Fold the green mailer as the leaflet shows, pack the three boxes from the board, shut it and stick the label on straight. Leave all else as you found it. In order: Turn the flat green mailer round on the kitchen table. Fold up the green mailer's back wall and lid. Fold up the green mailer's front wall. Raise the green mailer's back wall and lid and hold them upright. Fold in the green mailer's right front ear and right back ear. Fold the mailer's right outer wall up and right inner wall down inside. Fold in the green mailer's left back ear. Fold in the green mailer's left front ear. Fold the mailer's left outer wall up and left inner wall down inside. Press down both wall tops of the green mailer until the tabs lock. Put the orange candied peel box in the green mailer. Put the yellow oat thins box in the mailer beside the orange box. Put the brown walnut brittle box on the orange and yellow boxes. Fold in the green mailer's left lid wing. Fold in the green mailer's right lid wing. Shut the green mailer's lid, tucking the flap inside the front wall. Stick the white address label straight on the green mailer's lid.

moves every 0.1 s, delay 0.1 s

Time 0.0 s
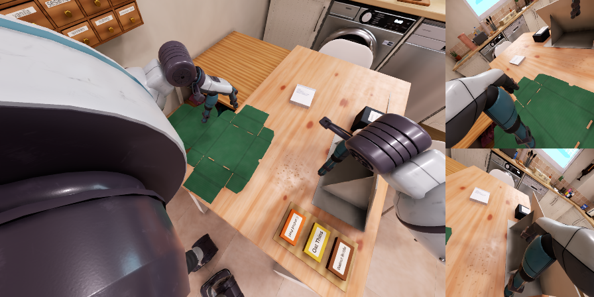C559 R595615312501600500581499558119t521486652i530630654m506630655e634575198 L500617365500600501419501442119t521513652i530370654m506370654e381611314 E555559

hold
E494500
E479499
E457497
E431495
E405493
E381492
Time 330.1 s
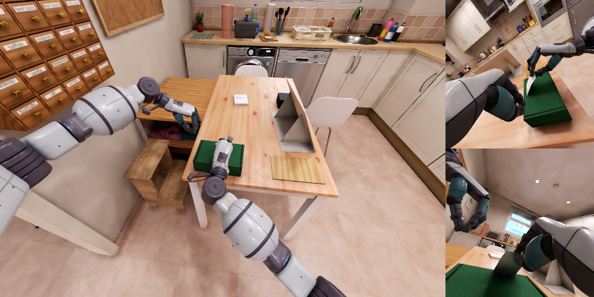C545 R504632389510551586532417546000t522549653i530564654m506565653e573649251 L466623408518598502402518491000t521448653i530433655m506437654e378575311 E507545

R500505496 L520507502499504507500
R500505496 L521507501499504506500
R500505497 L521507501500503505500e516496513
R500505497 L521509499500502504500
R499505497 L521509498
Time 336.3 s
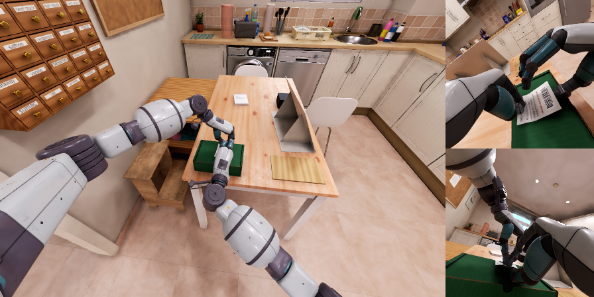C545 R505638385510551586532417545050t522517652i529588655m506588654e574650247 L504645404507600500400507498000t521444651i530434655m506438653e403583323 E507545

R498501491t501505501
R497500488t500505500
R497499486t499505500
R497499485t499505500
R496500482t499505500e503502490
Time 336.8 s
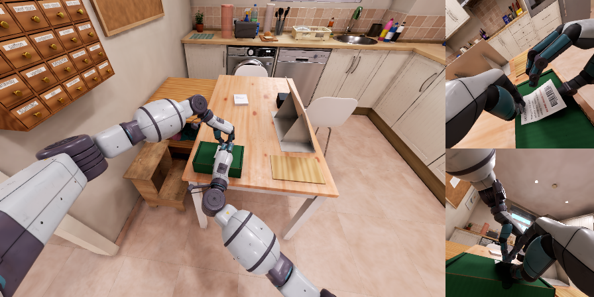C545 R504638380510550586532417545043t523525653i530588655m506588654e575651243 L504644404507600500400507498000t521444651i530434655m506438653e403583323 E507545

R496499479t499504500e504502488
R496498475t499503499e503504484
R496499474e502504483
R497500484t499500500 L500505500
Lt504480492
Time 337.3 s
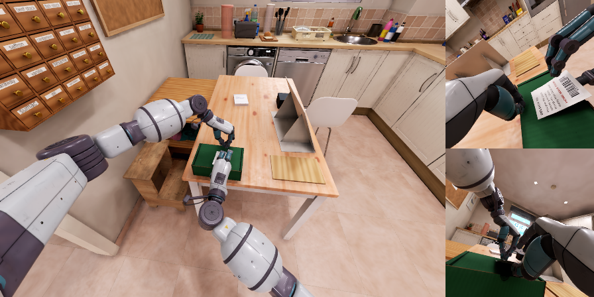C545 R502638369510551586532417545039t522529653i530588655m506588654e576653237 L504645405507600500400507498000t520444651i530434655m506438653e404583323 E507545

Rt499499500
Rt499499500
hold
Rt500499500 Lt504481492i499515493
R501501503
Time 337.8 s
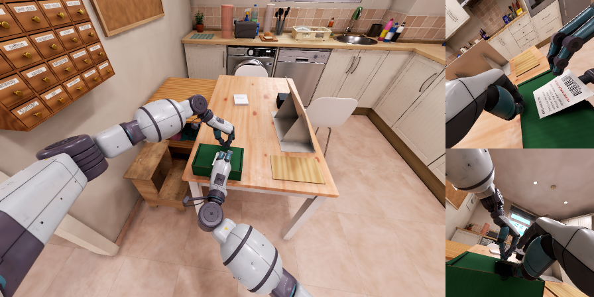C545 R502638369510551586532417545040t521527653i530588655m506588654e576653236 L504645405507600500400507498000t520444652i530434655m506438653e404583323 E507545

R501501505
R501501506t501499500 Lt504480491i499516493
R501501505
R501500505
R500500505 Lt504480492
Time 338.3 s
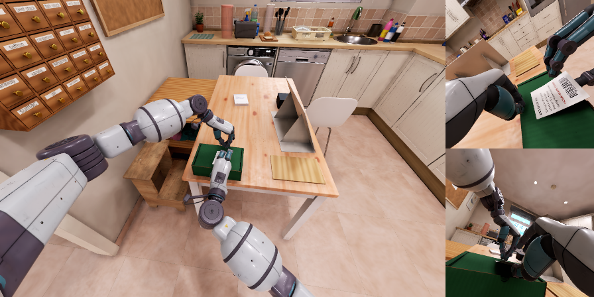C545 R503638371510551586532417545042t521526653i530588655m506588654e576652237 L504645405507600500400507498000t520444651i529433654m506438653e404583323 E507545

hold
hold
Rt500500501
R501501502 L500502500
Rt500501500 L500499500t504481492
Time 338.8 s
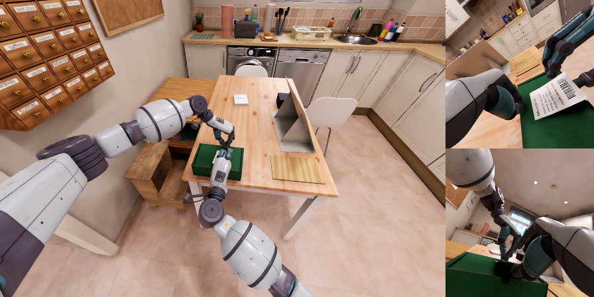C545 R502638372510551586532417545042t521526654i530588655m506588654e576652238 L504645404506600500400506498000t520444652i529433654m506437653e403583323 E507545

R501500503t500501500 L500496500i500516494m500506497
R501500503 L500492500e497494501
R501500503 L500490499t504482493i500515494e496493501
R501501503 L500491498t503486494i499512495m501504498e496495500
R501501504 L499493498t503487495e496497499
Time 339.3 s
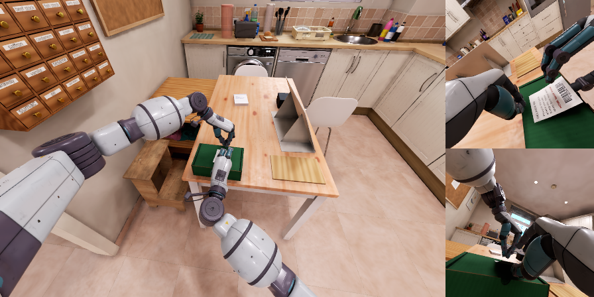C545 R503638373510551586532417545041t521527654i530588655m506588654e576652239 L504641404507600500400507498000t521444652i531434655m506438653e402580323 E507545

R501501505 L499493498e496497499
R501501505t500500499 L500495497m500504498e496498499
R501501504 L500497496500499500500t501493497i499507497m499502499e496499498
R501501504 L500499496t501499499i499503499m499499500e496500498
R501500505 L500498497t500503500i499500500m499498501e497499498
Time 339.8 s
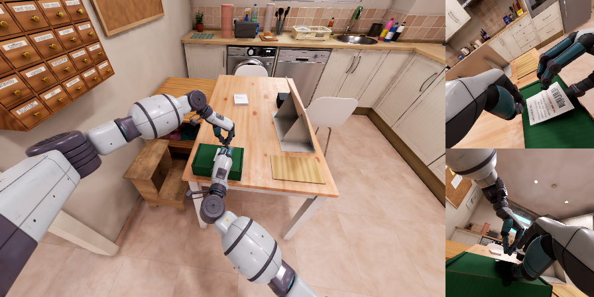C545 R504638376510551586532417545041t522527653i530588655m506588654e575651241 L504638402507600501400507497000t520445652i531433655m505437654e400579323 E507545

Li500501500
hold
hold
L500501499
Rt500500501 Lm501500500
Lm501501500
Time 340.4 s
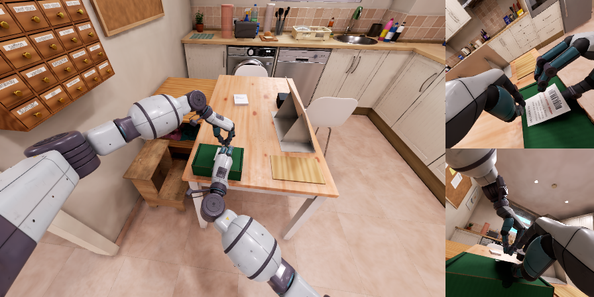C545 R504639376510551586532417545041t521527653i530588655m506588654e575651241 L504638402507600500400507497000t520448652i531434655m505436654e400580322 E507545

Lt501499500
R500500499 L499501500
hold
Lm500501499
hold
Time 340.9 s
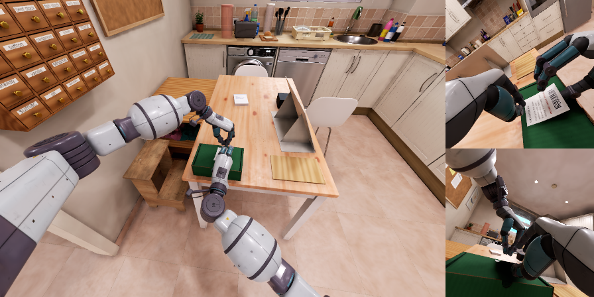C545 R504638376510551586532417545041t521527654i530588655m506588654e575651241 L504638402507600500400507497000t520448652i531433655m506436654e399580322 E507545

Rt500500499
L500502497t501498500
L499507492
L498510489i499502499
L498510489
L499508492
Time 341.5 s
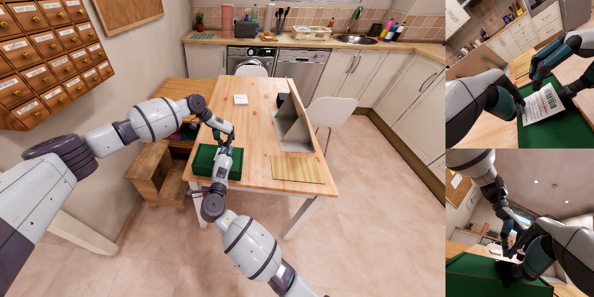C545 R504639376510551586532417546041t521527653i530588655m506588654e575651241 L503641398506600500400506497000t520447652i530433655m506436654e397582320 E507545

L500507495
L500506497
Rt499500501 L500506499
L500505500
L500505500t501497499
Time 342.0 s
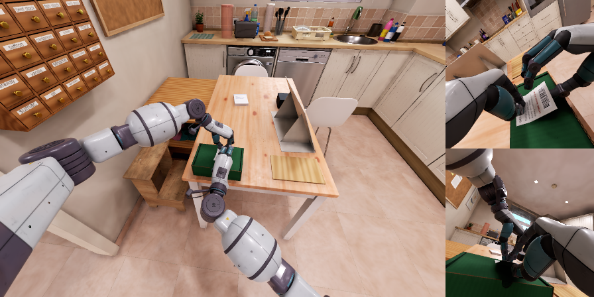C545 R504638376510551586532417545041t521527653i530588655m506588654e575651241 L503644396507600500400507497000t520447652i530433655m506436654e396583319 E507545

Lt502490496i500507497m500504498
L500505500t503482492i500513494m501507496
R500500500 Lt504479491i500515494m501508496
R500500498t501500500 Li499514494
R500501497
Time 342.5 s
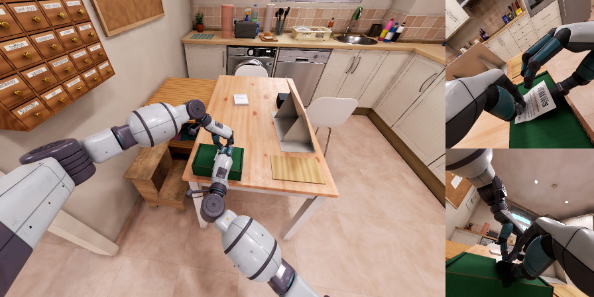C545 R504638376510551586532417545041t521527654i530588655m506588654e576651241 L503645396506600500400506497000t520445651i532436654m506437653e396583319 E507545

R500501496t501500499
R499500494 Lt503480492
R498499493500500500500 Li497514494
R499499494 Lt503480492
R500500498t499501500
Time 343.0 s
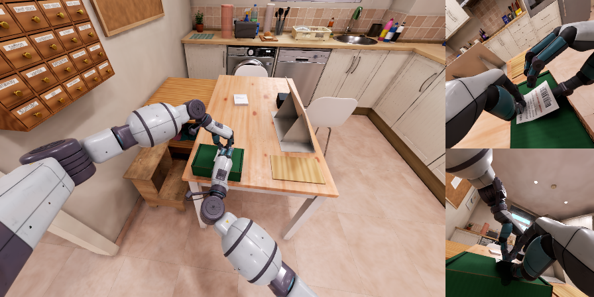C545 R503639374510550586532417545041t522527653i530588655m506588654e576652239 L503645396506600500400506497000t520444651i532435654m506437654e396583319 E507545

R500501501
hold
hold
hold
hold
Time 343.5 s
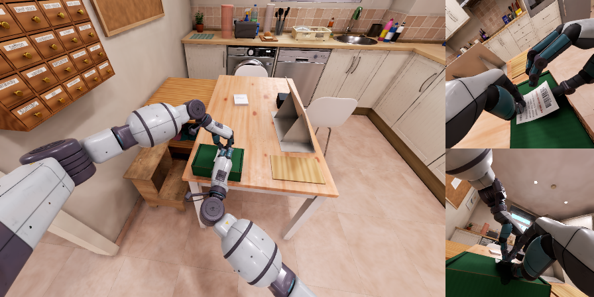C545 R503639373510551586532417545040t521528653i530588655m506588654e576652239 L503645396507600500400507497000t520444651i531435654m506437654e396583319 E507545

hold
R500501502
hold
hold
hold
R500500498
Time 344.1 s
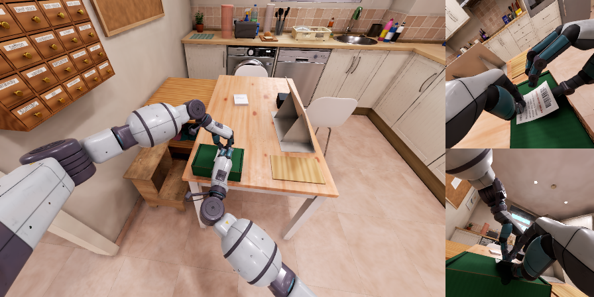C545 R503639374510551586532417545040t521528653i530588655m506588654e576652239 L503645396507600500400507497000t520444651i531435654m506437654e396583319 E507545

R499501496
R499501495
R499501495e502500499
R499501494
R499501492
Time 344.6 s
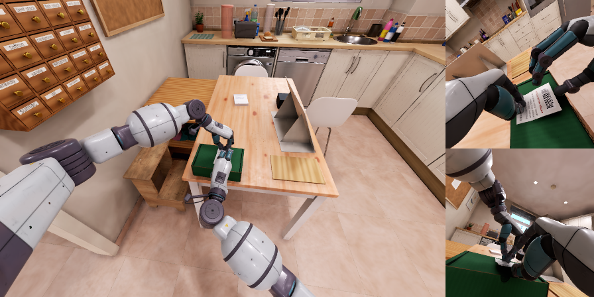C545 R503639371510550586532417545040t521528653i530588655m506588654e576652237 L503645396507600500400507497000t520444651i531435654m506437654e396583319 E507545

R498500490
R498500490
R499500494
hold
hold
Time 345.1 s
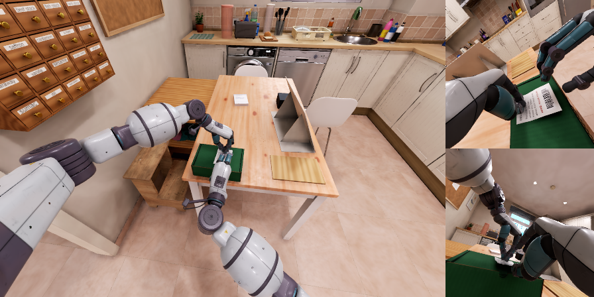C545 R502639367510551586532417545040t521528653i530588655m506588654e577653234 L503645396507600500400507497000t520444651i531435654m506437654e396583319 E507545

hold
R499501495 L500504497
R498501488 L500504494
R497500485 L500504492
R497500485e502501492 L500504491500501500500
R498500485e503501493 L500503491
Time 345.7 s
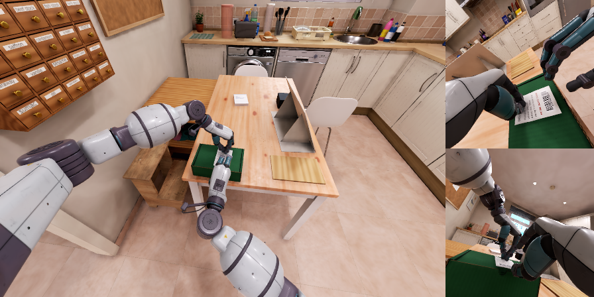C545 R501639361510551586532417545040t521528653i530588655m506588654e577654230 L503645394506600501400507497000t520444651i531435654m506437654e395584318 E507545

R498500487 L499503493499501500500
R498501492 L499503495
hold
hold
hold
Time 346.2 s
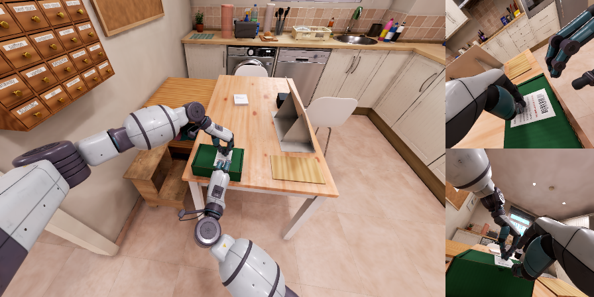C545 R500639357510550586532417545040t521528653i530588655m506588654e577654228 L503645391507600500400507498000t520444651i531435654m506437654e394584317 E507545

R511495495499496498500 L499503495e496498499
R522491489498493497500 L498503490e492498496
R527489487498491497500 L498504487e491500494
R526488487498491497500 L498504487
R527488489498490496500 L496504487
